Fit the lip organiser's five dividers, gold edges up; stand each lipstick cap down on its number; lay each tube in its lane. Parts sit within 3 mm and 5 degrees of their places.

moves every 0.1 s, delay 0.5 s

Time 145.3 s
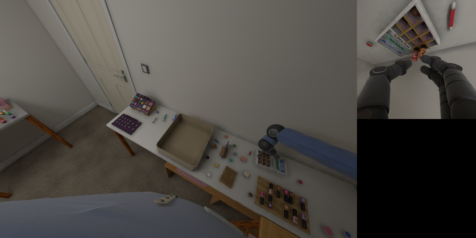C549 R670708347561577519461507592020t500478677i515520678m485521679e680597255

R492503472522518512500e509477452
R493504474520516512500
R493504474520516512500
R493504473520516513500
R493506472521517514500
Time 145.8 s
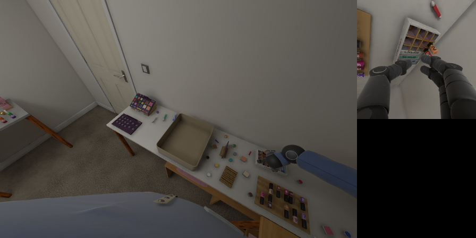C549 R665708330556576532506458590020t500478677i515520678m485521679e687594227

R493507470522518516500
R493508469523519517500
R493509467524520519500
R492510466524521520500
R492511463524521522500
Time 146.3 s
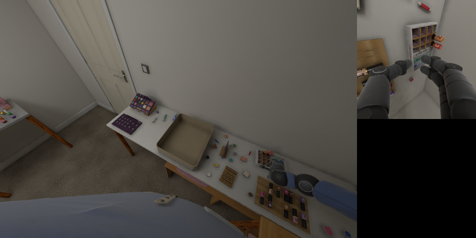C549 R661711317551575542543435563020t500478677i515520678m485521679e689586206

R492511465524520522500e497500484
R492511467521519521500
R493510473518516518500
R494510480513511514500
R496509487508507509500
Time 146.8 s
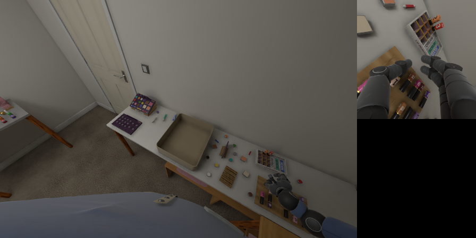C549 R657716301544572554580441514020t500478677i515520678m485521679e688584193

R497507494
R498506498501501501500
hold
hold
hold
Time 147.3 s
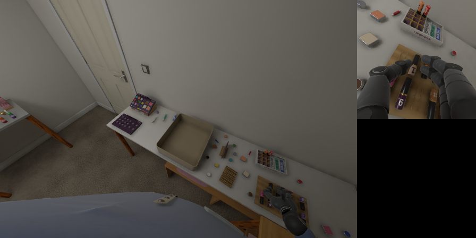C549 R654721288538567564593472475020t500478677i515520678m485521679e686585187

hold
hold
hold
hold
hold
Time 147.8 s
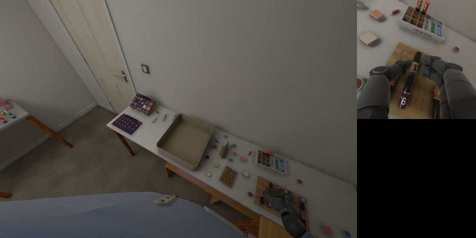C549 R654724287538567565593474473020t500478677i515520678m485521679e686587187

hold
hold
hold
hold
hold
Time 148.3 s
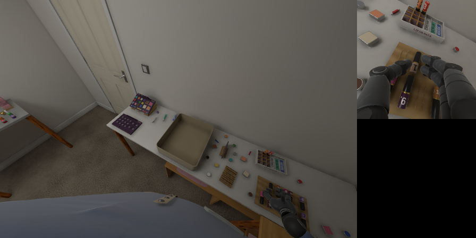C549 R654724287538567564593474473020t500478677i515520678m485521679e686587187

hold
hold
hold
hold
hold
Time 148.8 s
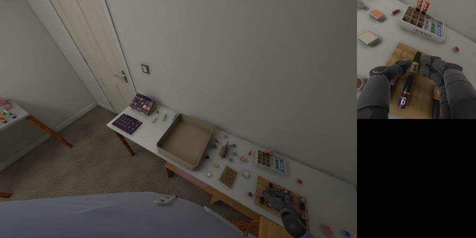C549 R654724287538567564593474473020t500478677i515520678m485521679e686587187

hold
hold
R500504499
R501509499500499500500
R501515499
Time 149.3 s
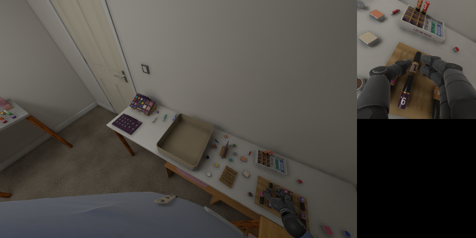C549 R654724287538567564593474473020t500478677i515520678m485521679e686587187

R500516499
R499513500
R498507500
hold
hold
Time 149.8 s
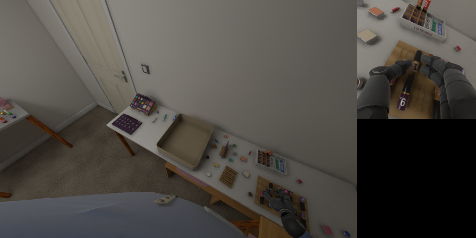C549 R655727287537567565593474473020t500478677i515520678m485521679e686588187

hold
Rt500497501m500501500
Rt500496501
hold
Rt500503501i500496501m500496500
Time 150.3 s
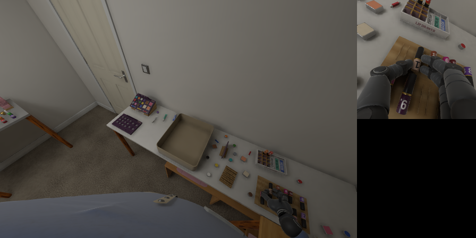C549 R655731288537567565593475473017t500480676i515520678m485520678e685592189

hold
Rt500499500i500496500m500495500
Rt500502499m500498499
Rt500510496i500494497m500492497
Rt500517493i500489495m500488495
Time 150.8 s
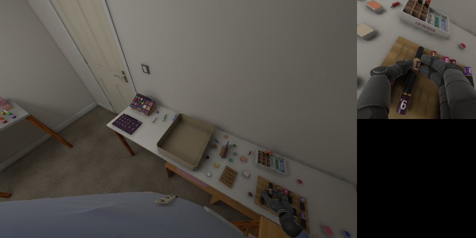C549 R655731287536567565593475473017t500480676i515520678m485520678e685592189

Rt500518492i500488495m500485494
Rt500517492m500483493
Rt500516493
R500499499t500515494m500482493
hold
